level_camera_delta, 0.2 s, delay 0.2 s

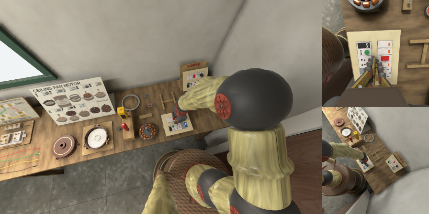R 114 849 287, 0 100 1, -23 -1 97, 0. Camera 909, 0 90 43, 100 0 0

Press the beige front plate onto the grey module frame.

R499502501499500500500
